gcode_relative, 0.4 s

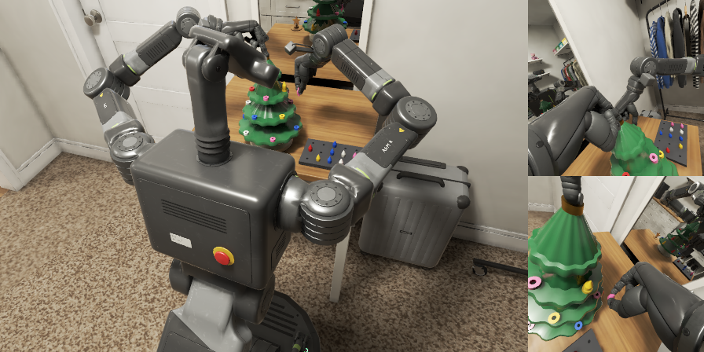R 576 19 982, -11 14 -98, 78 63 0, 1, tips 15 34 124, 16 56 126, 6 45 63, -10 43 56, -22 42 51. L 509 103 1118, 10 -58 -81, -68 55 -48, 0, tips 21 -44 80, 17 -51 125, 6 -44 74, -10 -40 66, -22 -39 60. Base. Camera -377 -325 1596, 63 33 -70, 40 -91 -7

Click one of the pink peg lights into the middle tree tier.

T1 G91 G1 X-7.4 Y9.8 Z-1.0 A0.0 B0.0 C0.0 S0.0
